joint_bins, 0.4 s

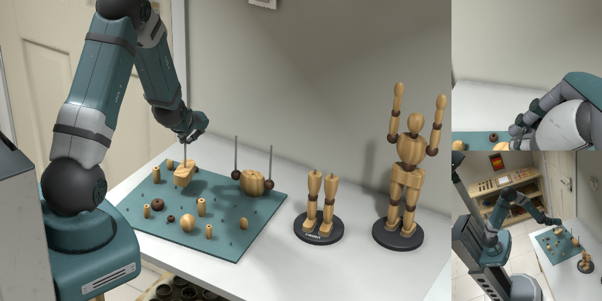R joints -32 36 121 -22 43, 519 324 178, 1 49 -87, 100 -2 0, 0, tips 15 40 125, 24 51 126, 7 54 126. Torso joints 626. Camera -395 -1052 1194, 51 67 -54, 80 -60 0

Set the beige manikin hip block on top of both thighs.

151 103 151 130 128 0 128 128 128 128 128 128 128 128 128 128
